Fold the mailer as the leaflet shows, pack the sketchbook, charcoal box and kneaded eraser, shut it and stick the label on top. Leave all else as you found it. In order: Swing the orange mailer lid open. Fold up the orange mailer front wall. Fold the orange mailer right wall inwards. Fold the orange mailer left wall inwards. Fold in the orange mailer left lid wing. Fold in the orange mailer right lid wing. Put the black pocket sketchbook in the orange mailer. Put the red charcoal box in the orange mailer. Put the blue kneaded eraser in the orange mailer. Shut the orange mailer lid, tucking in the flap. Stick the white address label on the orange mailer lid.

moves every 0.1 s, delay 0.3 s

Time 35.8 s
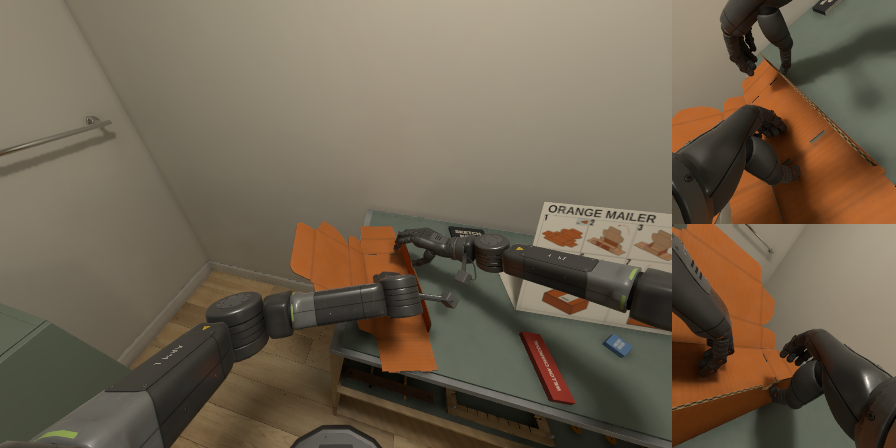C539 R552626366466590526427457553049t513515624i521579626m504579625r488580622l472581609e621560282 L539640336501600500487500401058t515488624i520414626m504415625r487410622l473410609e456599300 E500538

R488504499498492496500 Lt500503500i500498500m500497500
R493502499499497499500 Lt500504500
Rt504504500
Lt500505501i500496500
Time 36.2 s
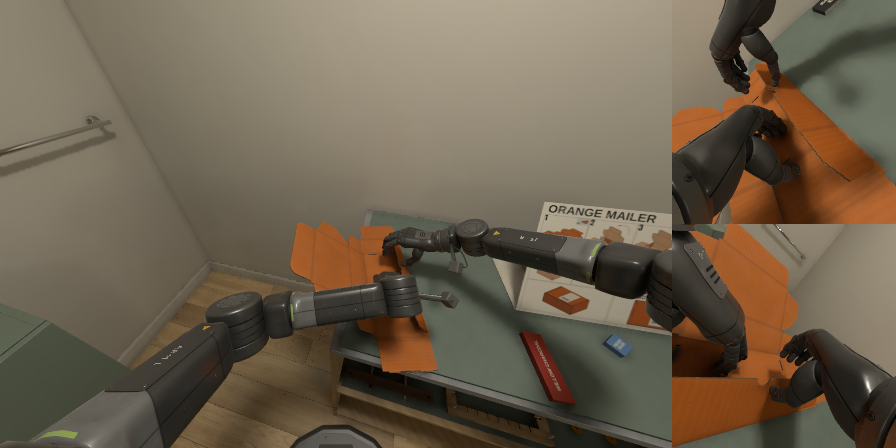C539 R546629365470594515415467542048t515516624i521579626m504579625r488580622l472581609e615558290 L539640336501600500487500401059t515488624i520416626m504414625r487410622l473410609e456599299 E500538

R499499500500499501500t502506500i500496500m500497500r500497500l500495500
R505497501500496500500t500506500i500495500m500495500r500495500l500493500
R511495503499493499500t500505500i500495500m500495500r500495500l500493500 Lt500505500
R514493505499491498500t499505500i500494500m500495500r500495500l500494500
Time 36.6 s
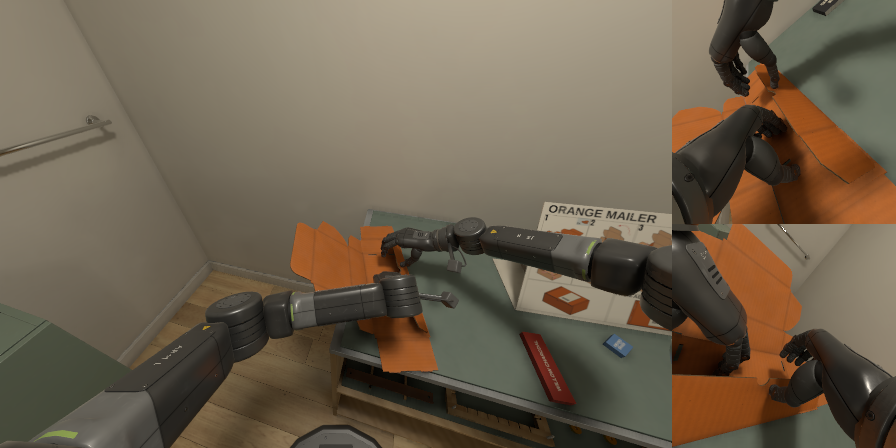C539 R545629365470594515415467541047t515517625i521579626m504579625r488580622l472581609e615558290 L539640336501600500487500401061t515489624i520414626m504412625r487410622l473410609e456599299 E500538

R514494505500489498500t499499500i500494500m500495500r500495500l500494500 Lm500499501
R512499505501486498500i500494500m500495500r500495500l500495500
R511504504501483498500i500494500m500495500r500495500l500495500
R510505504501481497500i500494500m500495500r500495500l500495500 Lt499505500
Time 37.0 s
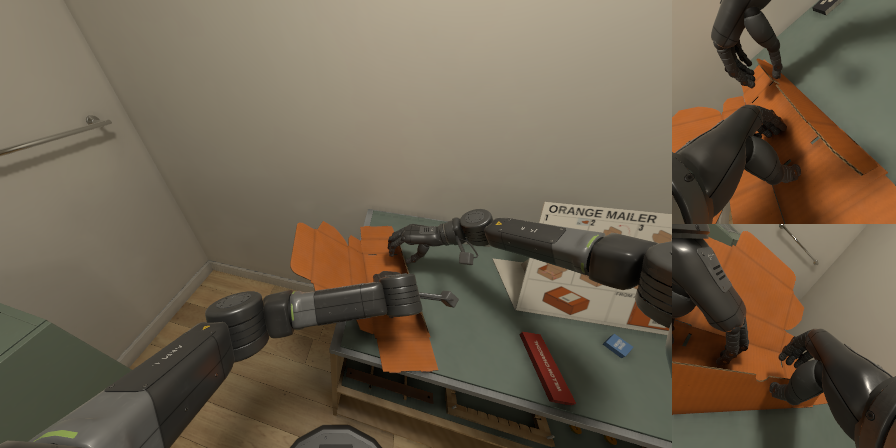C539 R552626366471595510410470530036t515520625i521571626m504572625r488573622l472571609e613557292 L539640336501600500487500401062t516489624i521413626m504412625r487410622l473410609e456598299 E500538

R510505504501481497500i500494500m500495500r500495500l500495500
R510504505501481497500i500494500m500495500r500495500l500495500
R511504504501482497500i500494500m500495500r500495500l501495500
R509503503501486498500i500494500m500495500r500495500l501496500
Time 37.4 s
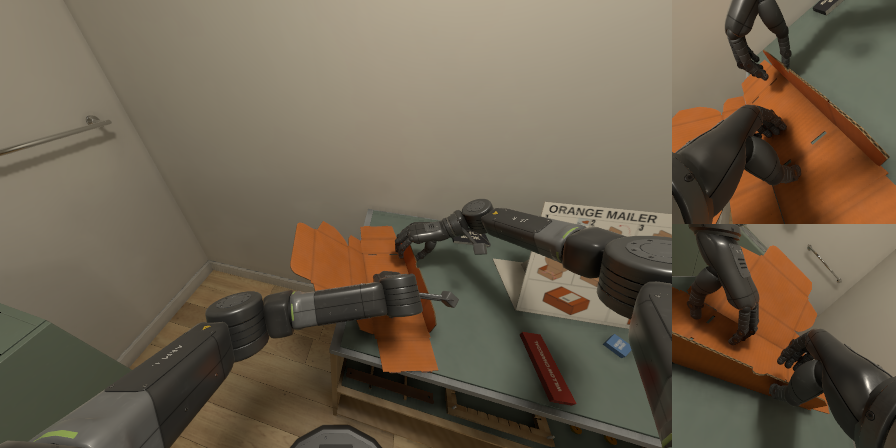C539 R557628368473596504404473504031t515518625i521563626m504565625r488566622l472565609e604561298 L539640336501600500487500401063t516490624i521412626m504412625r487410622l473410609e456598299 E500538

R507502501500490498500i500494500m500495500r500495500l500496500
R505501500500495499500i500493500m500495500r500495500l500496500
R503500500m500495500r500495500l500496500
Ri500496499m500495500r500494500l500496500
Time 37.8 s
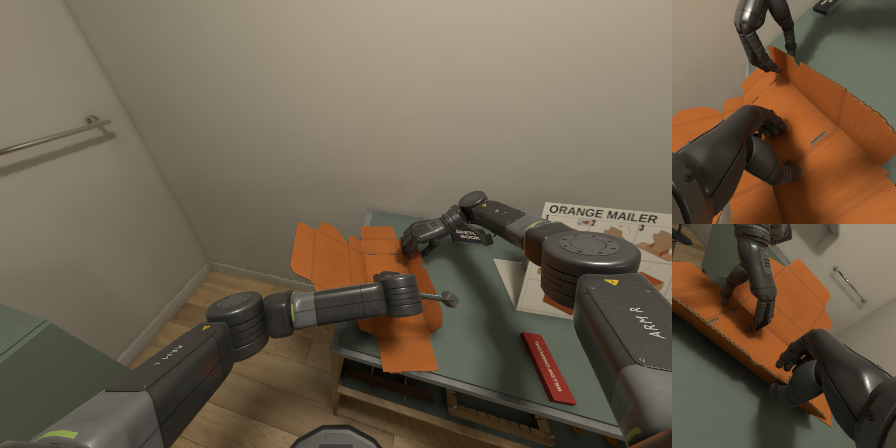C540 R562630369476597499404476483024t515519625i521556626m504559625r488560622l473559609e591566305 L539640336501600500487500401063t516490624i521412626m504413625r487410622l473410609e456598299 E500538

R500499499m500495500r500494500l500497500 L497506496
Rt501511498i500496498m500499499 L497494493e498489507
Rt502524494i499491496m500497497 L498480490e497475515
Rt500509500i500501501m500498500 L499469490t500503500i500499500e499467518
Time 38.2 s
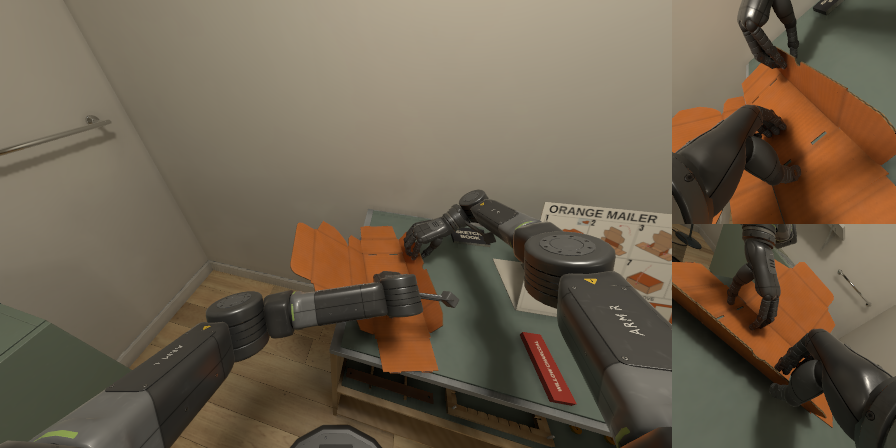C540 R563631369476597499405476482017t515519625i521550625m504553626r488553622l472554609e589567306 L539640336501600500487500401063t516490624i521412626m504412625r487410622l473410609e456598299 E500538

Rt499500501i500503501m500501501r500499500l500498500 L499466489e500467516
Rt501512497i499493496m500498499r500496500l500496500 L499466489e501470513
Rt503531488i499484492m500491496r500500499l500499500 L495467491e498470512
Rt504538482i498481490m501489495r500497500l500497500 L481470499501501500500e484476511
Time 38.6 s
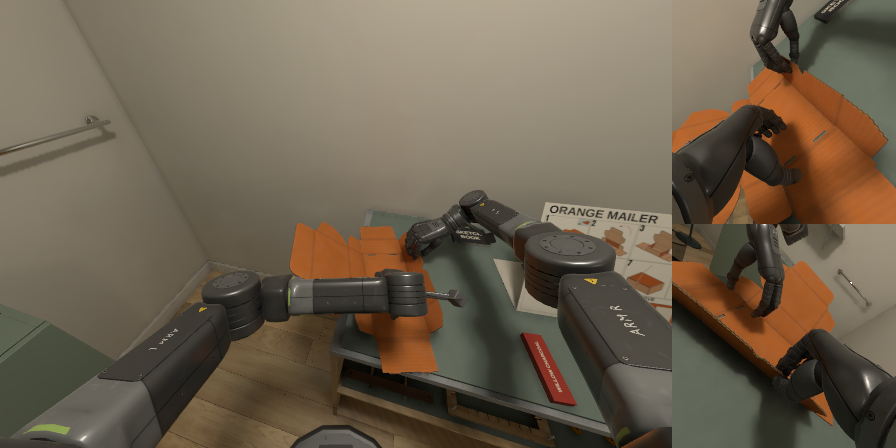C540 R563631369476597499405476482005t515530624i521549625m504551625r488551622l472553609e589567306 L539630331500600500487500401069t515495624i521411626m504411626r487410622l473410609e455586306 E500538

Rt504535483i499480489 L466472507502501500500e468483508
Ri498476487m501492496r500498500 L456475508502500500500e459488505
Rt503532484m499491496 L453476505502500500500
Rm498491495 L452477503502501500500
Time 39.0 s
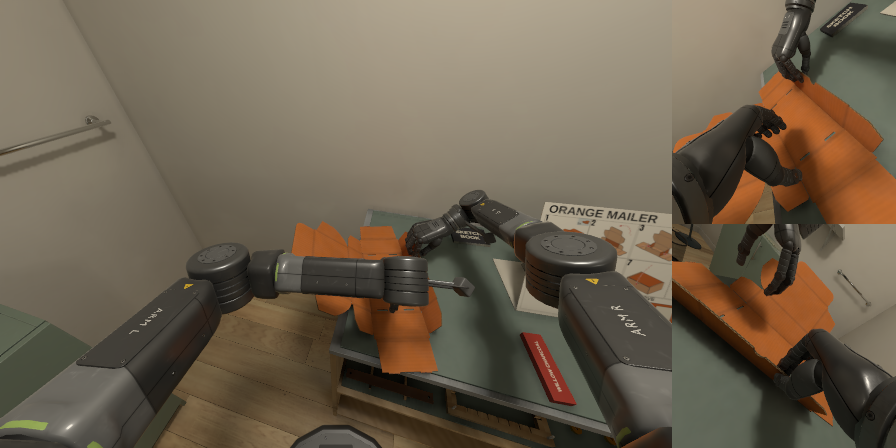C540 R563631369476597499405476482000t516536623i521549625m506547623r487548622l472549609e589567306 L531617331500600502486502401070t515495625i521411626m504411626r487410622l473410609e448576310 E500538

L453477503502501500500
L452478502502500500500e452488492
L452479500502500500500e452486489
L451480499502501500500
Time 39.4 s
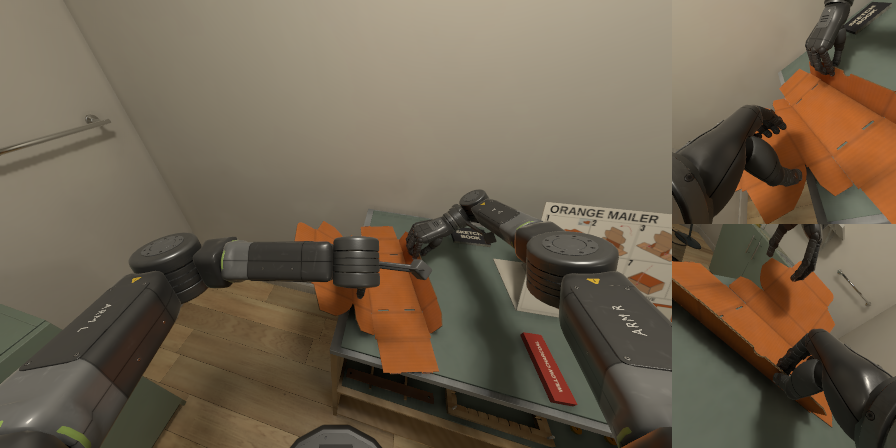C540 R563630369476597499405476482000t516536623i521548625m504546623r488547621l472548609e590567305 L511607333501600506485506401070t515495625i521411626m504411626r487410622l473410609e428572309 E500538

L450481499503501500500
L450482499
L450484499502500499500
L449486499503500499500
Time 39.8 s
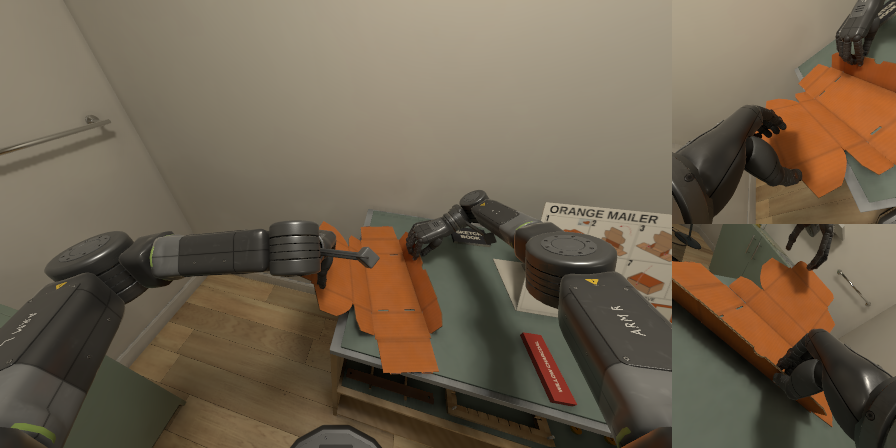C540 R563631369476597499405476482000t516536623i521548625m503546623r488547621l472548609e590567305 L492599333501600509485509402070t515495625i521411626m504411626r487410622l473410609e412568305 E500538

L449490499
L448494500502501500500
L448497502503501500500
L448503504
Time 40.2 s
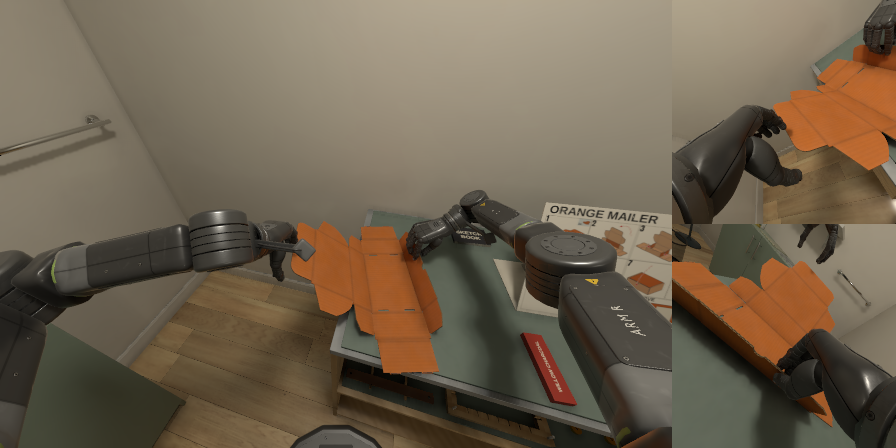C540 R563630369476597499405476482000t516536623i521548625m503546623r488547621l472548609e590567306 L468593333503599513484513402070t515495625i521411626m504411626r487410622l473410609e386564287 E500538

L450509507502500500500
L453516511503500500500
L457521514503500500500
L460527517502500499500
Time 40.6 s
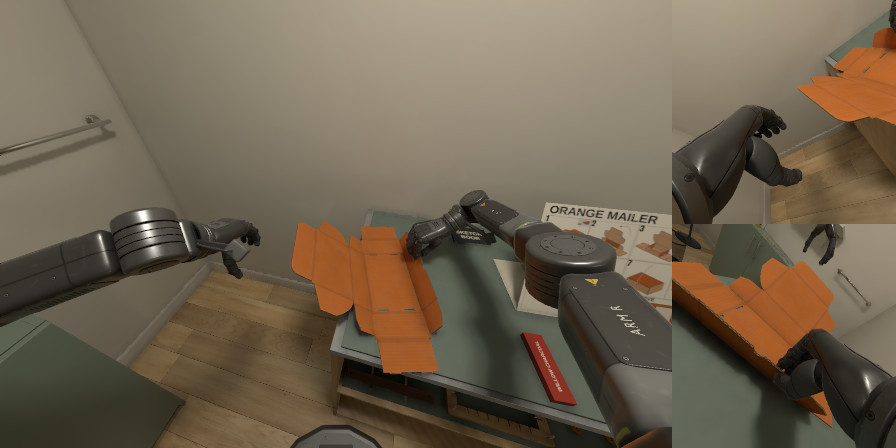C540 R563630369476597499405476482000t516536623i521548625m503546623r488547621l472548609e590568306 L445594336503599516483517403070t515495625i521411626m504411626r487410622l473410609e371562265 E500538

L466526517502501499500
Rt501532484m502491495 L481516510502500500500
hold
hold
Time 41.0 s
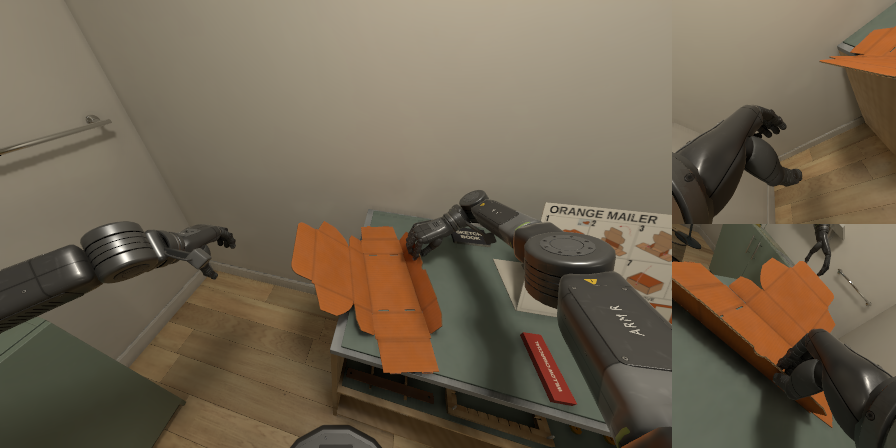C540 R563630369476597499405476482000t517536623i521548625m503546623r488547621l472548609e590568306 L428605343504598520483520404070t515495625i521411626m504411626r487410622l473410609e367562253 E500538

hold
hold
hold
L502498499
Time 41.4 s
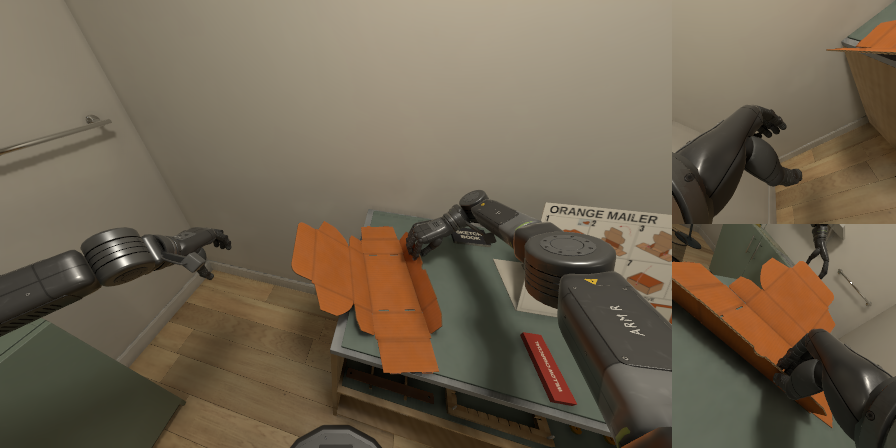C540 R563630369476597499405476482000t516536623i521548625m504546623r488547621l472548609e590567306 L427606344504598521483521404070t515495625i521411626m504411626r487410622l473410609e367562252 E500538

hold
hold
R500499499 Ll500499500
R501496498500502502500 L501499499t500494500i500505500m500506500r500506500l500505500
R503493496500504504500 Lt500489500i500511500m500512500r500511500l500511500
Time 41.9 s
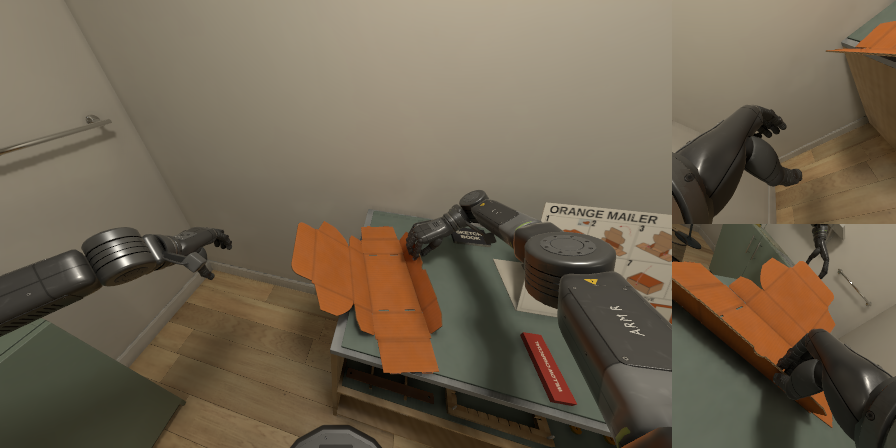C540 R563630369476597499405476482000t516536623i521548625m504546623r488547621l472548609e590568306 L427606344504598521483521404070t515495625i521411626m504411626r487410622l473410609e367562253 E500538

R506494492500509505500m502490494 Lt500489500i500511500m500512500r500512500l500512500
R508497487500513505500 Lt500489500i500511500m500512500r500512500l500511500
R508498485500515505500 Lt500490500i500512500m500513500r500512500l500512500
R507498486500516504500 Lt500490500i500511500m500506500r500507500l500505500
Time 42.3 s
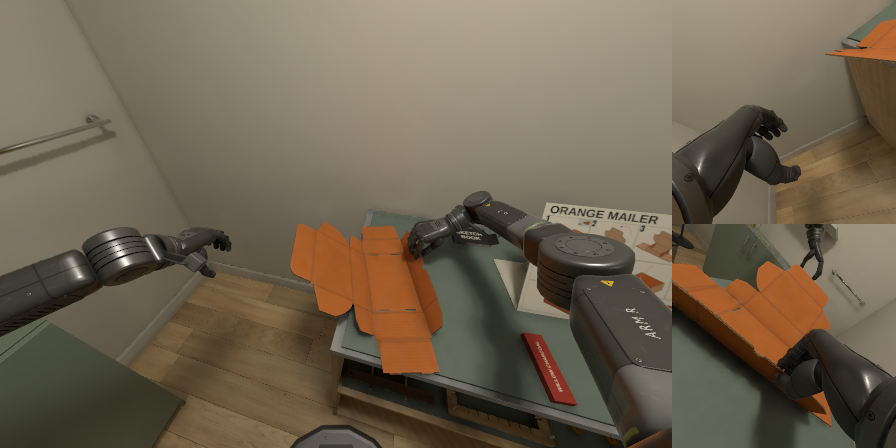C540 R564629369472596500405473487000t516536623i521548625m503546624r488547621l472548609e594566304 L427606344504598521483521404054t515488625i521419626m504419626r487418622l473419609e367562253 E500538

R506499486500516504500m502488492r501495497 Lt500492500i500506500m500506500r500506500l500505500
R505499486501516504500 Lt500496500i500503500l500502500
R504499486501516504500 Lt500498499i500503499m500502499
R504499486501516504500 Lt501490497i500507498m500504498
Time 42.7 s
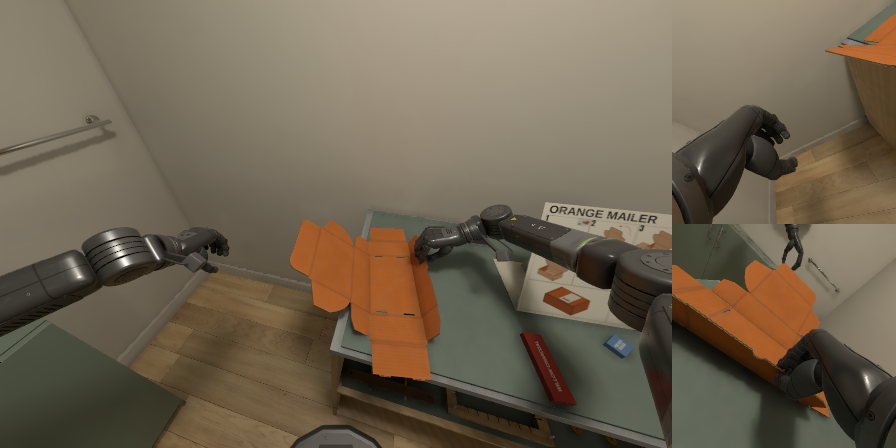C539 R567629363467594508407466511000t515535623i521547625m504547624r487547622l472548609e615563289 L427606344504598521483521404027t515475625i521433626m504432626r487431622l473430609e367562253 E500538

R504499485501516503500 Lt500499500i501500500m500500499
R503499485501516502500 Lm500499501
R501500485501515502500 Li500497501
R501500485501516502500
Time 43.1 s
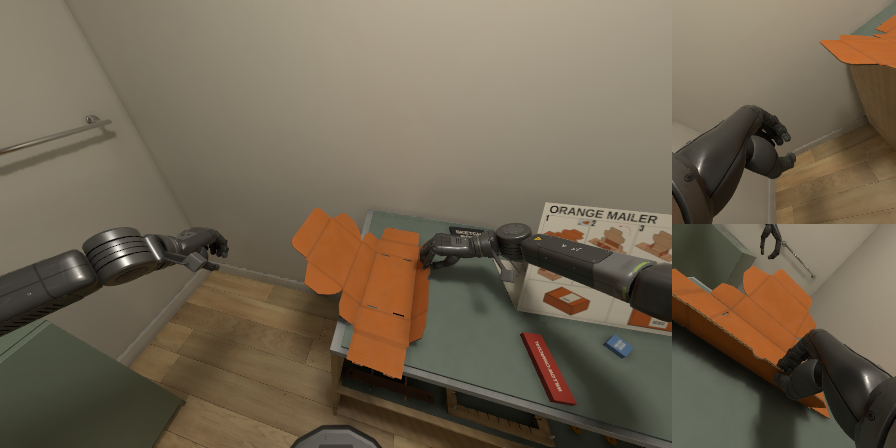C539 R568628357465592518414461532000t515535623i521547625m504547624r487547621l472548609e625562277 L427606344504598521483521404016t516468623i521438624m504436624r487434622l472432609e367562253 E500538

R500499486501516501500
R499499486501516500500
R498499487500516500500
R498499487500516500500
